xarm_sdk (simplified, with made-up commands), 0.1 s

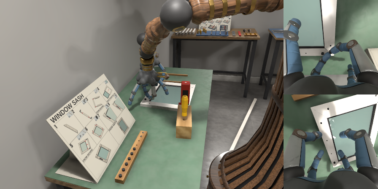R 697 -129 73, -21 3 -98, -40 91 11, 84, tips 0 -52 179, 52 0 179, 0 52 179, -52 0 179. L 690 74 56, 0 0 -100, -62 79 0, 7, tips 0 13 162, 121 0 174, 0 -14 162, -121 0 175. Base. Camera 442 1147 653, 23 -86 -46, -97 -23 -6
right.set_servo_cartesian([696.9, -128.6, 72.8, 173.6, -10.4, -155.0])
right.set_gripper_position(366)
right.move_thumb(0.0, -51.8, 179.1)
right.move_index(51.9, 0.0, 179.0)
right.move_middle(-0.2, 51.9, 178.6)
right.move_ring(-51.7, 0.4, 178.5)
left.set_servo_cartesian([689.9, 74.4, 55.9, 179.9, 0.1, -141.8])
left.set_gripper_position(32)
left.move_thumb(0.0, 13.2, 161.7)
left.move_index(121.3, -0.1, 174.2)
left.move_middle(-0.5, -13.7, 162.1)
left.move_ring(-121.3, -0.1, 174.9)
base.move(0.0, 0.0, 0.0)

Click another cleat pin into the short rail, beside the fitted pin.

right.set_servo_cartesian([705.1, -92.1, 70.1, 171.6, -9.5, -145.3])
right.set_gripper_position(365)
right.move_thumb(0.0, -51.2, 179.0)
right.move_index(51.4, 0.0, 178.9)
right.move_middle(-0.2, 51.3, 178.6)
right.move_ring(-51.3, 0.3, 178.5)
left.set_servo_cartesian([689.9, 74.9, 55.8, 179.9, 0.1, -141.8])
left.set_gripper_position(0)
left.move_thumb(0.0, 11.2, 160.3)
left.move_index(121.2, -0.1, 174.3)
left.move_middle(-0.5, -9.9, 159.4)
left.move_ring(-121.2, -0.1, 174.9)
